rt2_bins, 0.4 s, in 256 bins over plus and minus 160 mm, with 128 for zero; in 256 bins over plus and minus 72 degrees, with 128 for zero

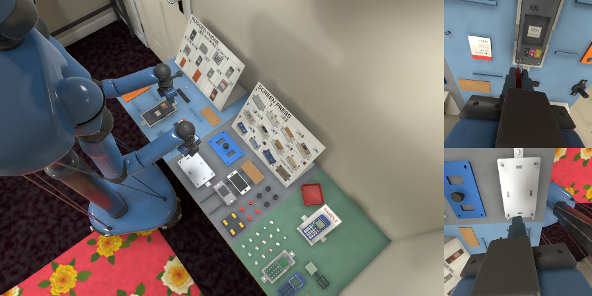R 367 -271 135, -1 0 -100, -99 -15 1, 0. L 461 43 99, 0 0 -100, 6 100 0, 14. Base. Camera 151 -775 1407, 25 31 -92, 79 -62 0

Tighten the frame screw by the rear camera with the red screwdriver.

0 128 128 128 128 128 128 254 128 126 129 129 128 201 254 128 128 128
